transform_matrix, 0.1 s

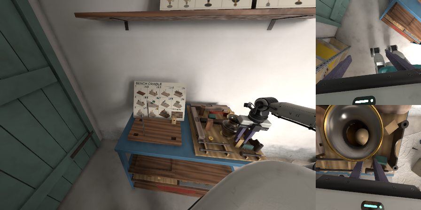R 206 -673 71, 0 0 -100, -71 -70 0, 34. L 300 230 348, 0 0 -100, 0 -100 0, 128. Base. Head -33 35. Camera 144 -48 602, 69 -45 -58, -54 -84 0
right matrix: 0.700 -0.714 0.000 0.206 -0.714 -0.700 0.000 -0.673 0.000 0.000 -1.000 0.071; gripper: 0.034
left matrix: 1.000 0.002 0.001 0.300 0.002 -1.000 0.000 0.230 0.001 0.000 -1.000 0.348; gripper: 0.128
base: 0.000 0.000 0.000
head: -0.576 0.615

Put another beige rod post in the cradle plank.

right matrix: 0.699 -0.715 0.000 0.206 -0.715 -0.699 0.000 -0.673 0.000 0.000 -1.000 0.071; gripper: 0.000
left matrix: 1.000 0.002 0.000 0.300 0.002 -1.000 0.000 0.230 0.000 0.000 -1.000 0.348
